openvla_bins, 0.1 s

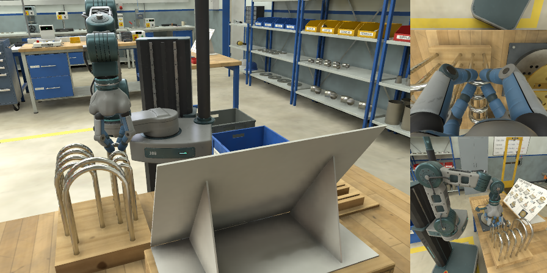R -248 22 910, 2 93 37, 91 14 -39, 16, tips 0 -15 156, 15 0 157, 0 19 157, -19 0 157. Base. Camera 561, -2 -93 -37

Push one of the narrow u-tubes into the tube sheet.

128 128 128 128 128 128 1 128 128 128 128 128 128 128 128 128 128 128 128 128 128 128
